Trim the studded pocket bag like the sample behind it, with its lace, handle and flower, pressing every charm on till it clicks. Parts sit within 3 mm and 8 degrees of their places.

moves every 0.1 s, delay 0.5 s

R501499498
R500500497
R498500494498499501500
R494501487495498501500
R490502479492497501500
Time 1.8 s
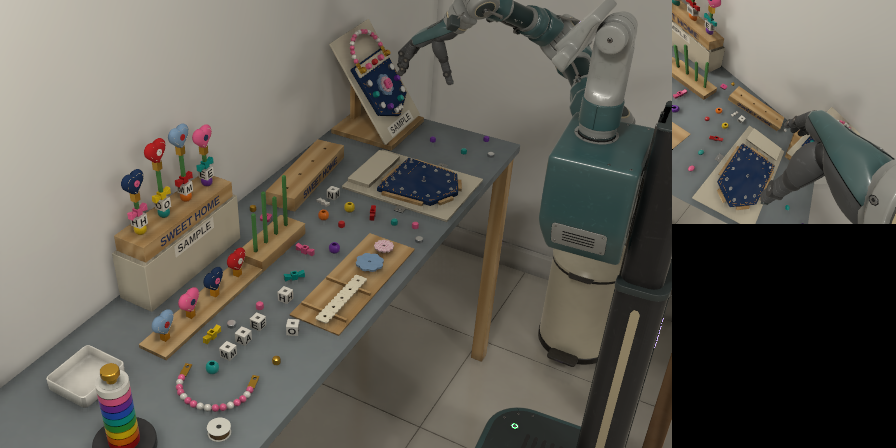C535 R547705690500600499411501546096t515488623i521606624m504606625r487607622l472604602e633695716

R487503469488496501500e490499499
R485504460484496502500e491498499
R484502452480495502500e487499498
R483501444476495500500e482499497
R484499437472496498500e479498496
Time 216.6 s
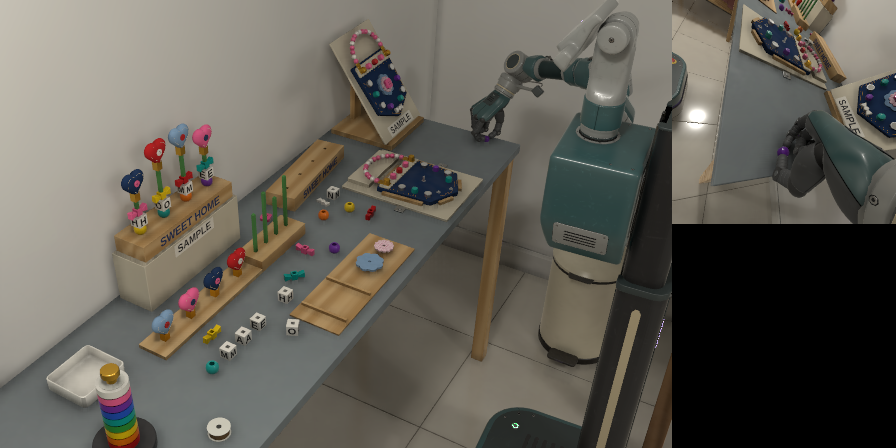C535 R602790764499600499412499453004t518532606i518560608m507543568r490540560l479539554e663718713

R478484457500486500500
R475491451500484500500
R474496449500484500500
R474498449500484500500t500502499i501496498r500501499l500501499
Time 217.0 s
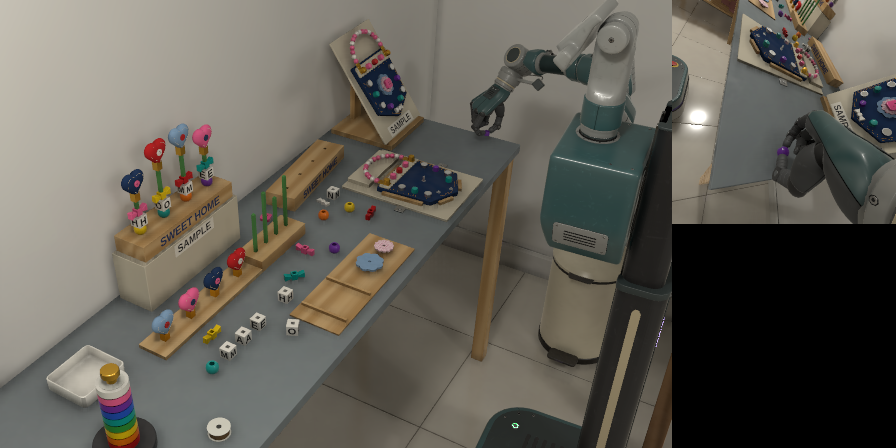C535 R601783763499600499413499452004t518532606i518560608m507544567r490541560l479540554e665716712

R474499448499483500500t500501499i501497498m500500499
R474499448499483500500
R474500449500484500500i500497499
R474499449500484501500m500500501e480509505
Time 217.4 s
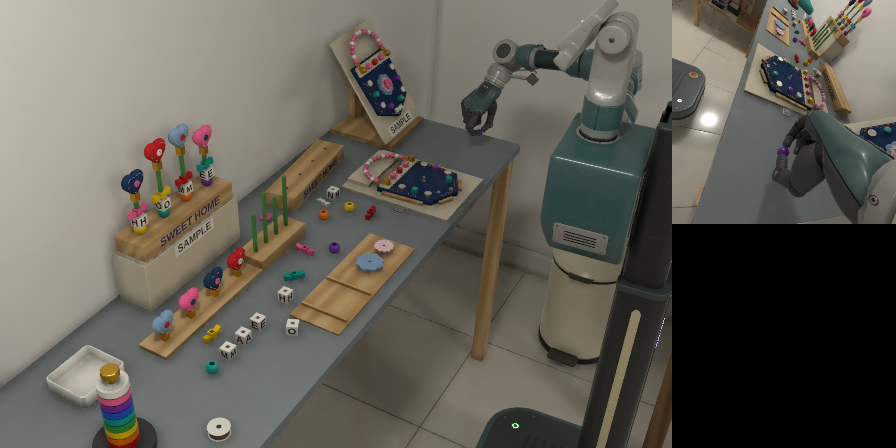C535 R594777749499600499421499439004t518532606i518560608m507544567r490541560l479540554e668713711

R475499449499484501500
R476499451499484500500
R478502455500485500500
R479502461500487500500
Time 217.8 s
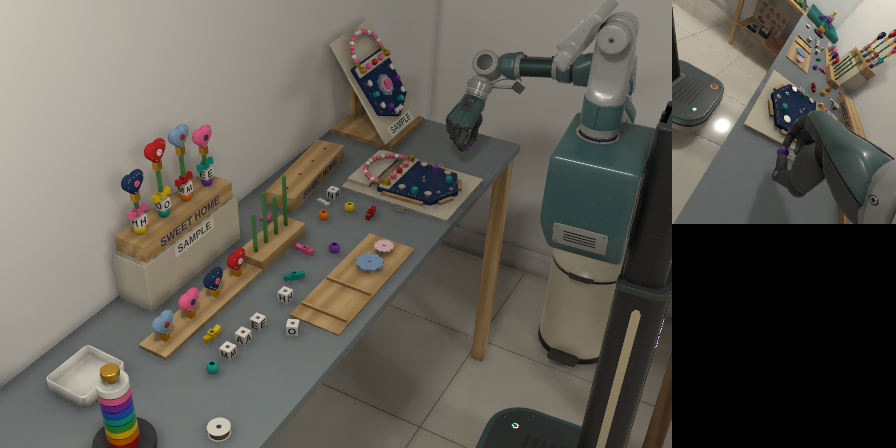C535 R580776726500600499441499420004t518532606i519560608m507544566r490541559l479541553e665715712

R483503467500490500500
R487505473500492500500
R492508481499494501500
R496509489
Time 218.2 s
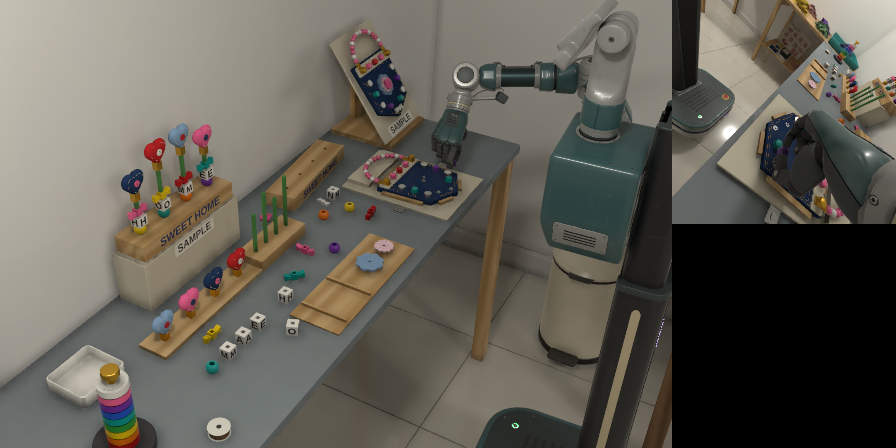C535 R569776705500600499461499408004t518532606i518560608m507544567r490541559l479541553e655720715

R499508495500499500500
hold
hold
hold
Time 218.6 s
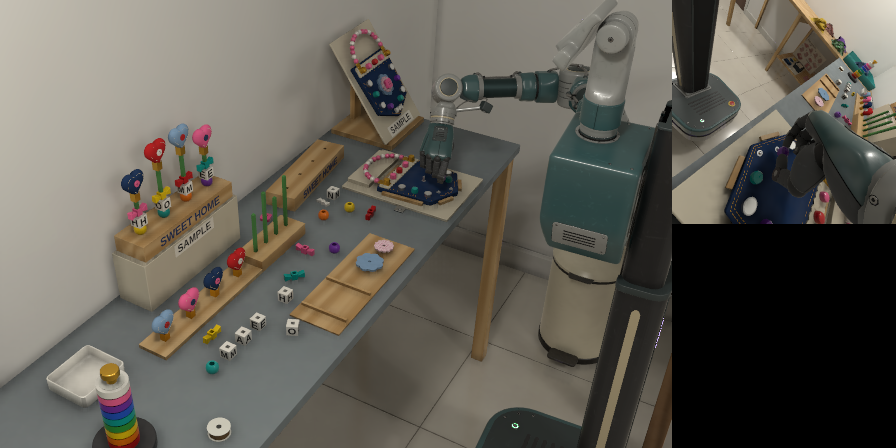C535 R561777691500600499476499403004t518532606i518560608m507544567r490541559l479541553e645726715

R500503500
R500506501501500500500e499499500
R500507500e499497501
R500505499
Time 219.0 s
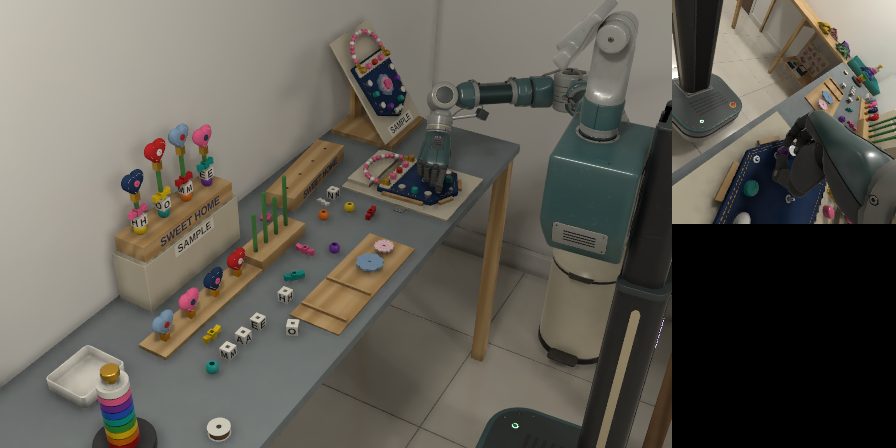C535 R560780688500600498479498402004t518532606i518560608m507544567r490541559l479541553e643728715

R500504499
R501503499
hold
hold
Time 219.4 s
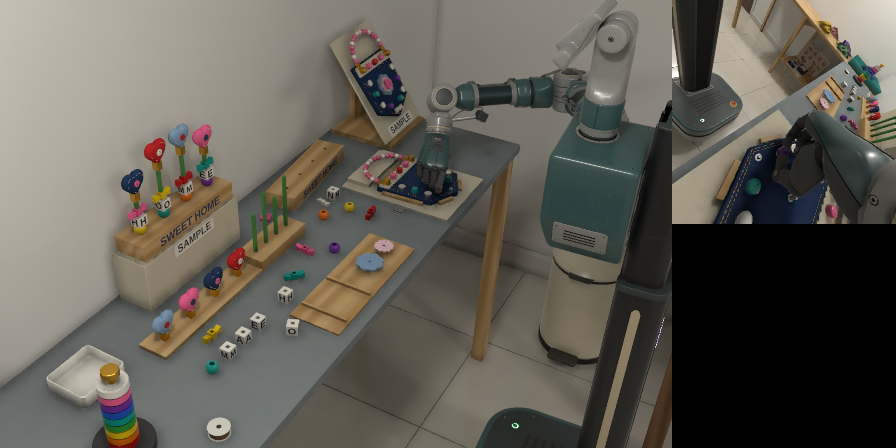C535 R560782689500600499480499402004t518532606i518560608m507544567r490541559l479541553e643728715

Rt499501500i501496498m500500499
hold
Ri500497499
R500500499t500500499i500499500m500500501
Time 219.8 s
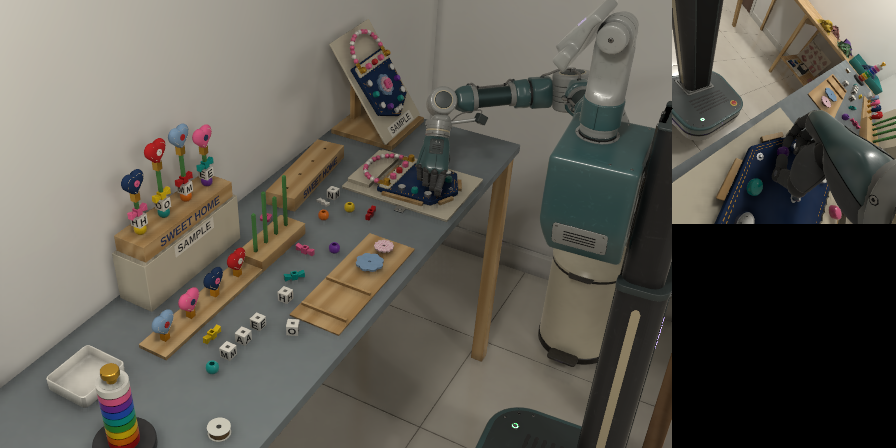C535 R560784689499600499479499402004t518533606i518560608m507544567r490541559l479541553e642727715

Rt501499500i500501500m500500501
Rt501498500i500502500
Rt500497500i499503500
Rt500497500i500503500
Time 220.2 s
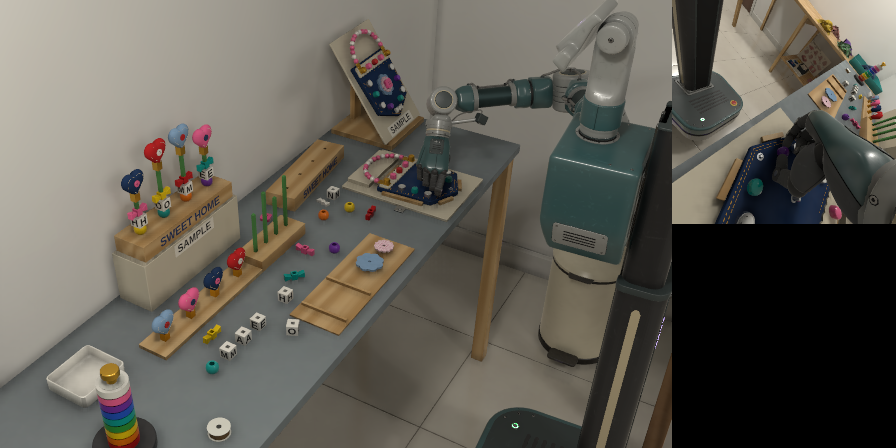C535 R560784689500600499479499402004t518532606i518560608m507544566r490541559l479541553e643727715

Ri500503500m500500501r500500501l500500501
Ri500502500m500500504r500499503
Rt499500500m500499505r500498503l500499502
Rm500500505r500498503l501498503
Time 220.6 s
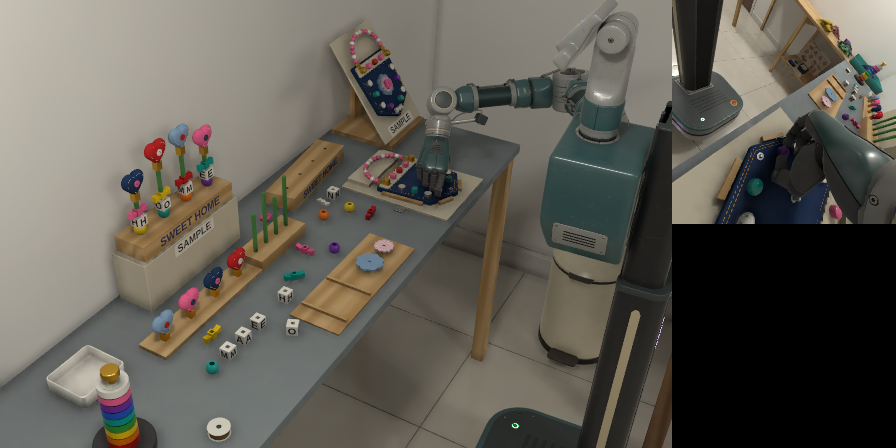C535 R560784689500600499479499402007t519531606i518561608m507544567r490541559l479541553e642727715

R501496499t499504500i500496500m499500504r500500504l501498505
R500490499t500505500i501495500
R500486499i501495500m500500501
Ri500495500
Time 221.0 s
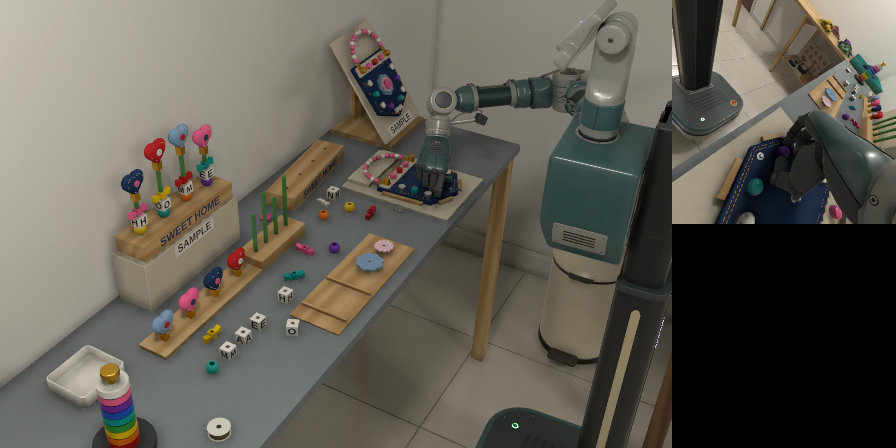C535 R560784689500600499479499402011t518529606i518565608m507544570r490541561l478541554e642727715

R500499499t500502500i500496500
R500504499t500502500
R500506499t500503500
R500510499t500499500i500499499
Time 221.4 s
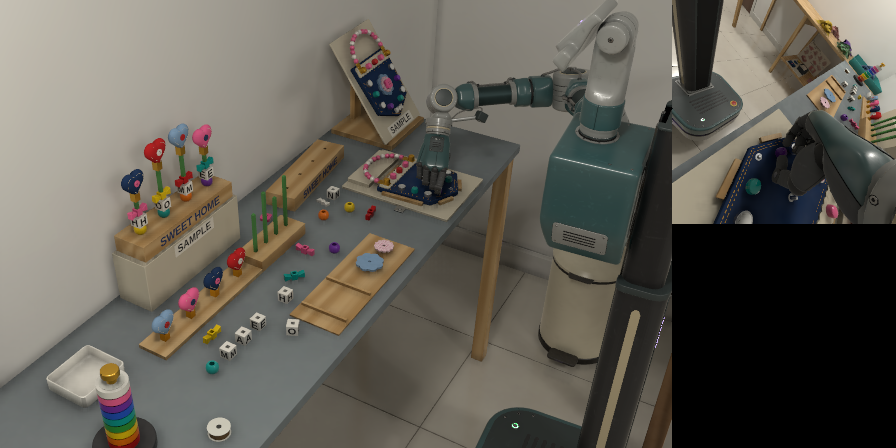C535 R560782689500600499479499402006t517532606i518562608m506543574r490540565l479539559e643727715

R501513499t500502498i501496498m500500499r500500499l500500499
R501517500m500500497r500500498l500501498
R501518500t500502500r500500497
R501518500m500500497r500501498l500501498
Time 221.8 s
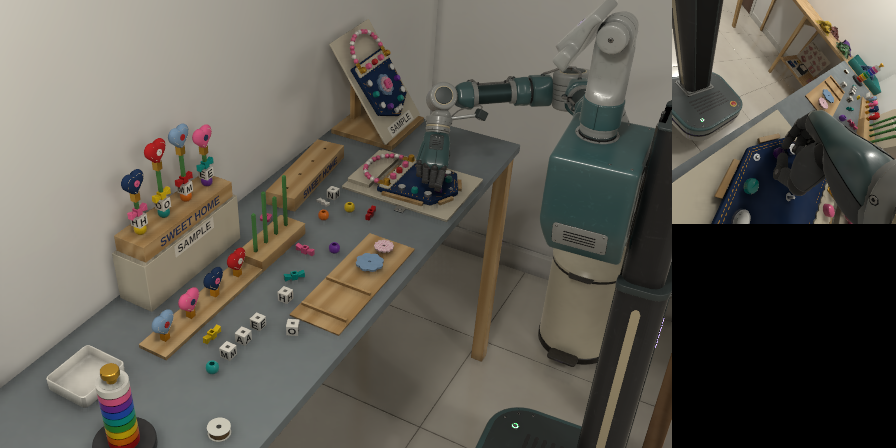C535 R560781689500600499479499402000t518535606i519557608m506544574r490540566l479539559e642727715

hold
hold
R502507499t500501501i500497501
R501498499t500501502i499500502m500500504r500499503l500499503
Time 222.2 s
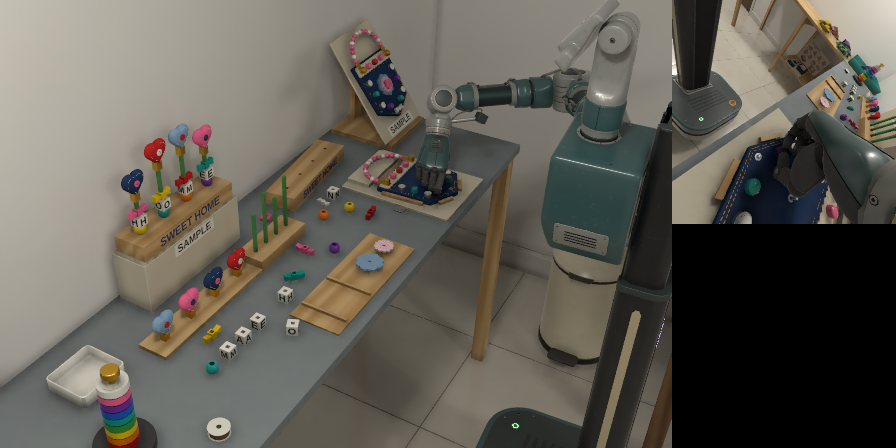C535 R559783689499600499479499402000t518535604i519557605m507544573r490540565l479539558e642728715

R497491499500504499500m500500502r500499502l500499502
R491486498500509500500t500503501i500499501
R486487496500514500500t500503500i500498500m500500499r500501498l501500499
R482492495500517500500t500503499i500497499m500500498l501501498
R484496496500515501500t499500500i500499500m500500502r500500501l500500501
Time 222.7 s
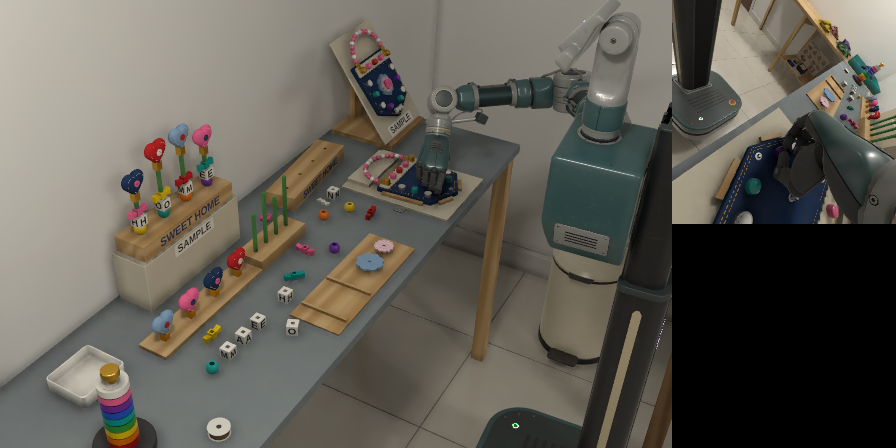C535 R559783689498600499479499402000t518536603i519557604m507544570r490541563l479540557e642728715

R492498498500508501500t500506497i501494497m499500500r499500500l500500499
Rt500498502i500501502m500500503r500500502l500499502
R501500499m500500502r500500502
Ri499503502
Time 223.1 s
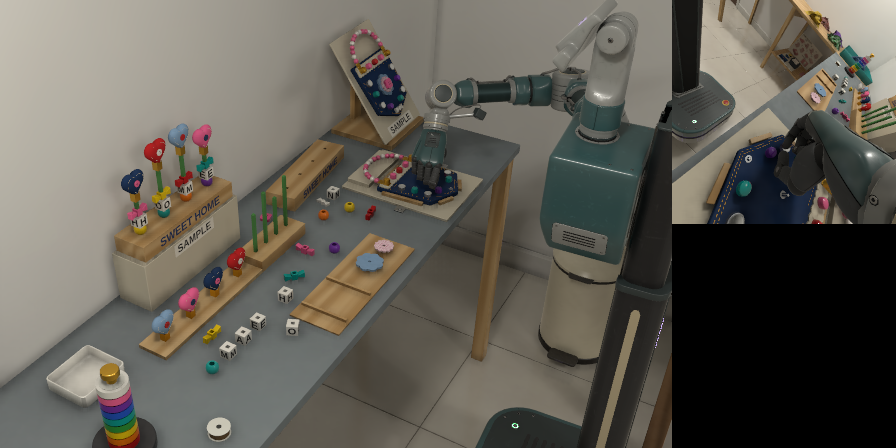C535 R556779689500600499468499405000t518538605i519556606m507543572r490540564l479539558e642727715

R498499499500502500500
R493499498500506500500
R487500496500511500500
R483500495500516500500
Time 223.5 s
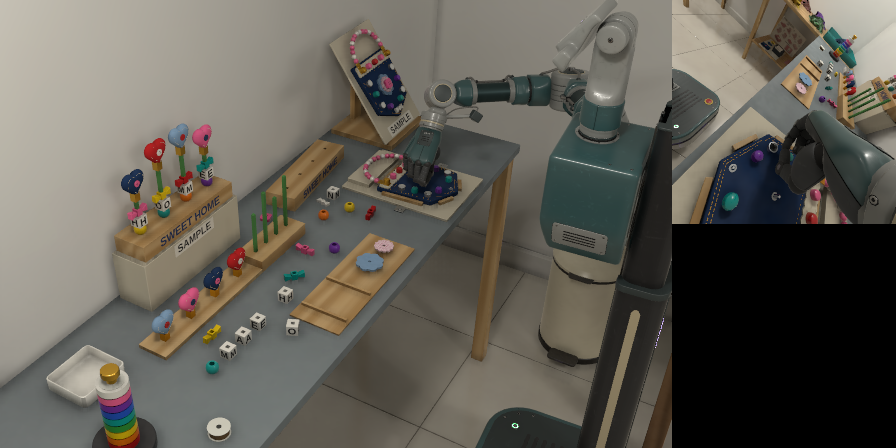C535 R552778688500600499455499411000t518541604i519553605m506543572r490540564l479539558e641727715

R481499496501519500500
R480499497501519500500
R480499496500519500500
R480499496500519500500
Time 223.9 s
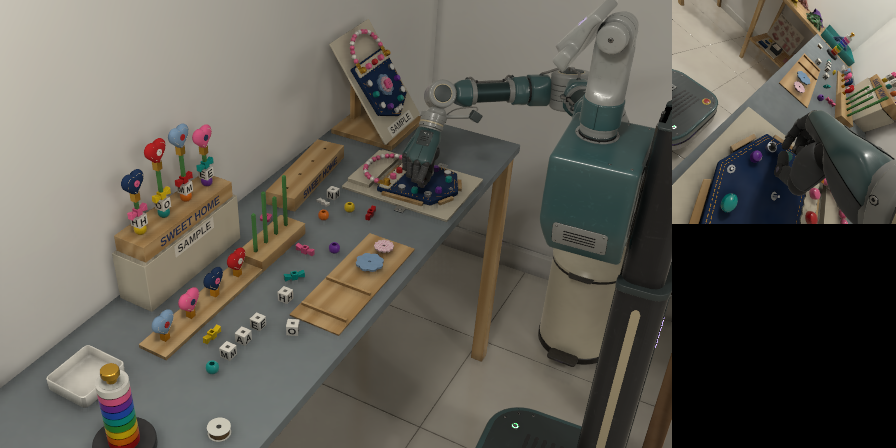C535 R550778688500600499452499412000t518538606i519556608m506543574r490540566l479539560e641727715

R480499496500519501500
R479499496500519501500
R480500497500519500500
R480500497501519500500
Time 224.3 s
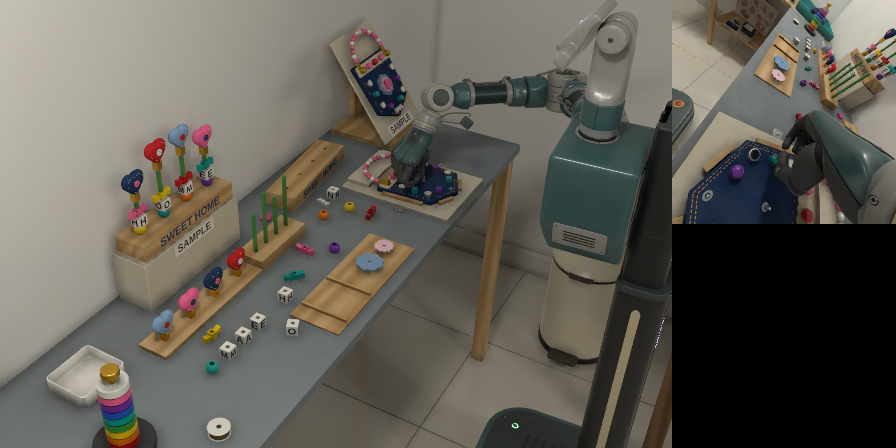C535 R543778687500600499432499427000t518538606i519557608m506543574r490540566l479539560e638728715

R480500496501519500500e486500499
R480499496500519500500
R480499496500520500500
R480499496500520501500
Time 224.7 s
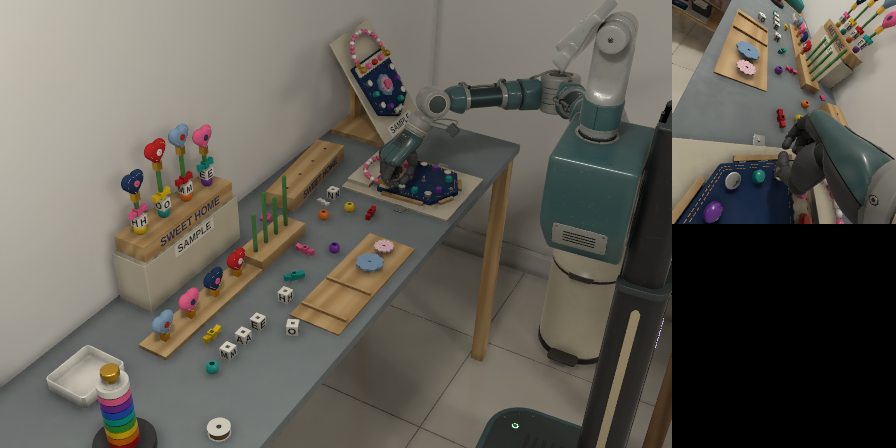C535 R535778687500600498416499446000t518538606i519557608m506543574r490540566l479539560e634729715

R479499496501519501500
R479499497501519500500
R480499497500519500500
R480500497500519500500
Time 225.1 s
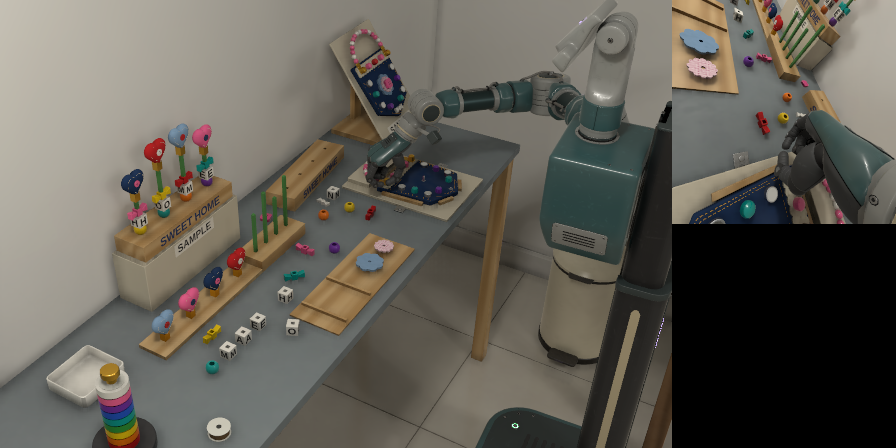C535 R525778686500600499403500474000t518538606i519557608m506543574r490540566l479539560e628730715

R480500496500519500500
R480500496500519500500
R480499496501519500500
R480500497501520500500e473502487
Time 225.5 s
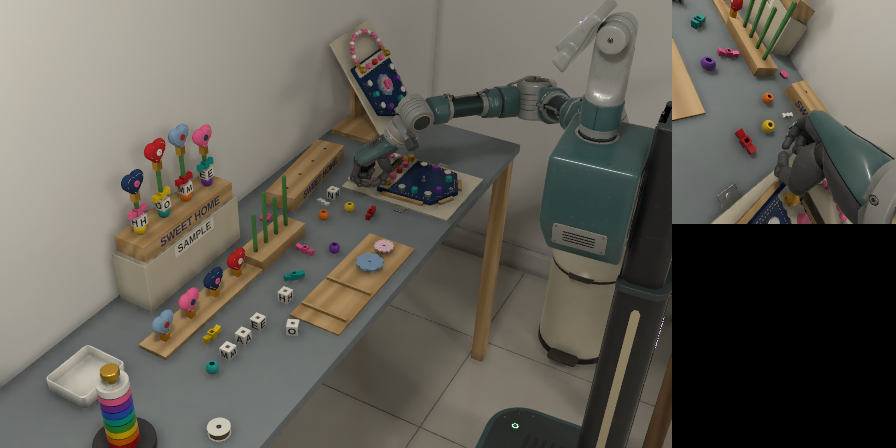C535 R516778685500600499400500502000t518538606i519557608m506543574r490540566l479539560e619732713

R480500496501519500500e472501486
R480501496500519500500e472502484
R480502496500519500500
R479502497501519501500
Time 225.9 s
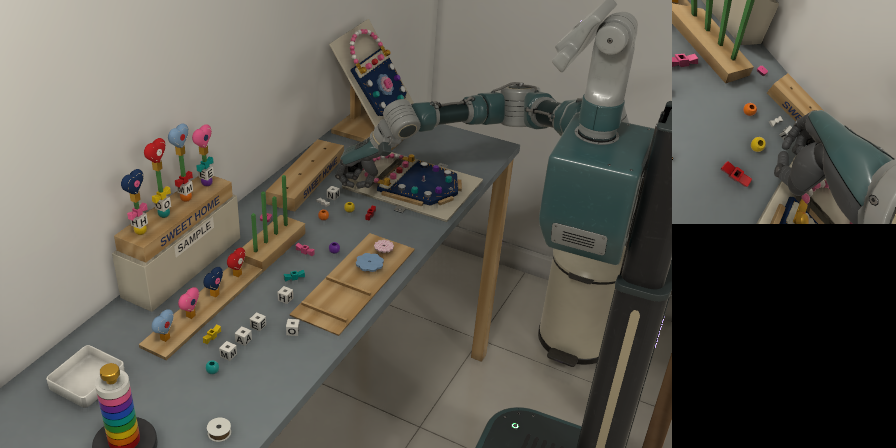C535 R507778684500600498404501529000t518538606i519557608m506543574r490540566l479539560e609735709

R481504497501517501500
R487507497501512500500
R494508498500507500500
R498505499500503500500
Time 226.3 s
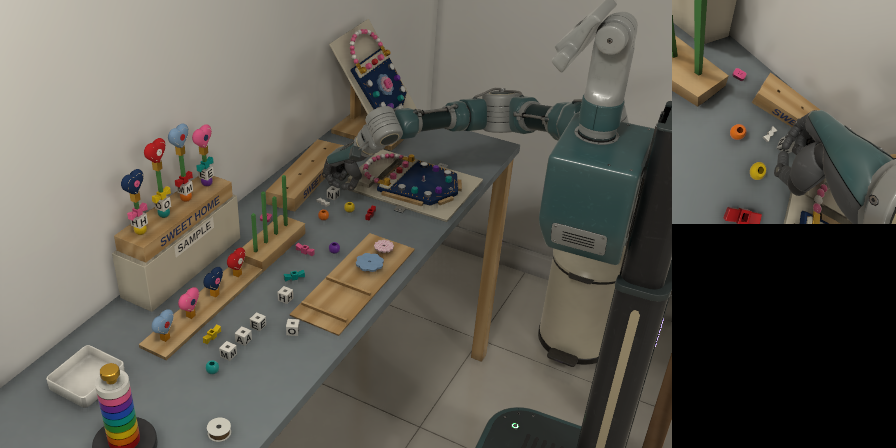C535 R499779683501600498416501555000t518538606i519557608m506543574r490540566l479539560e597736703

hold
hold
R501505498
R501511499
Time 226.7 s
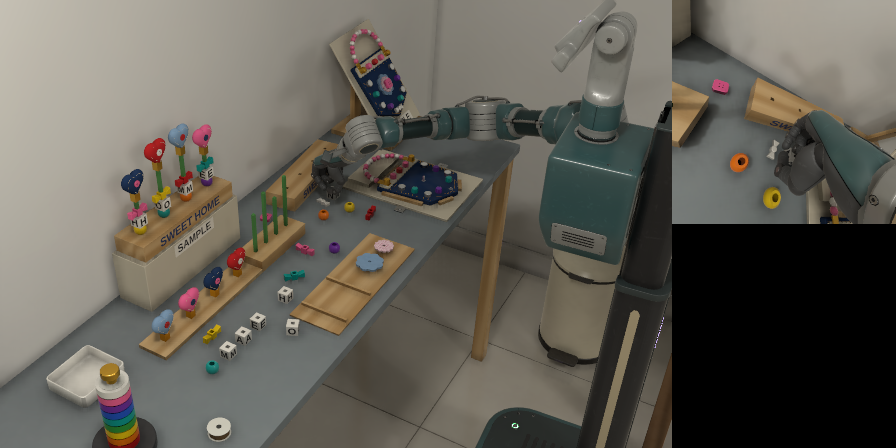C535 R491781682500600499432501573000t518538606i519557608m506543574r490540566l479539560e587737696

R501514499
R501512499
R501509498
R501506499
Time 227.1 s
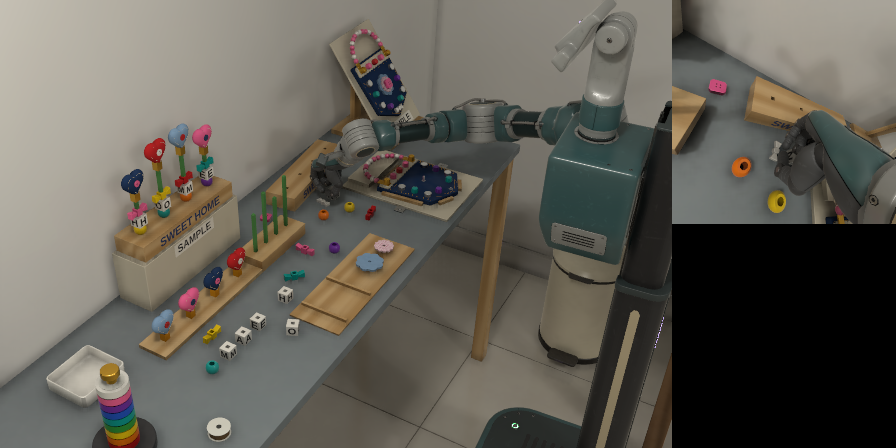C535 R490782683500600499434501575000t518538606i519557608m506543574r490540566l479539560e586738695

R502503498
R503500497
R504500495
R504500493
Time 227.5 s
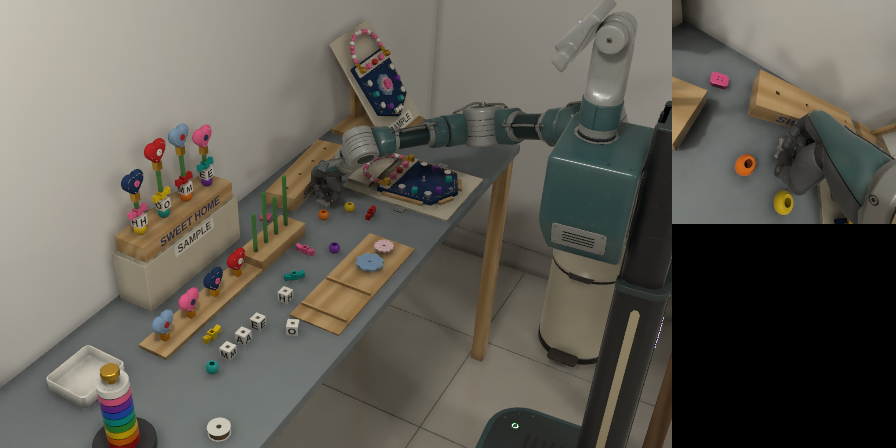C535 R490787683500600499434501575000t518538606i519557608m506543574r490540566l479539560e587740694

R505500492
R506500491i500501501e502499502
R507500490
R508500490
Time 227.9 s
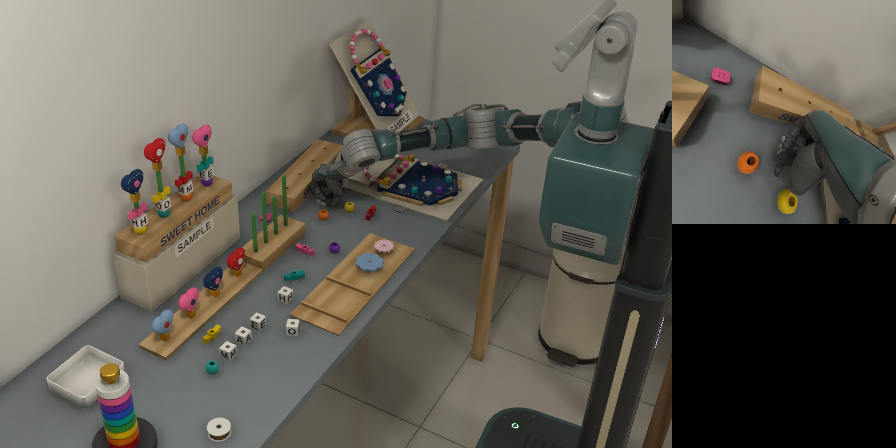C535 R491789682500600499434501575000t518538606i519556607m506543574r490540566l479539560e587741694

R507500490
R507500491
R505500492
R505499494
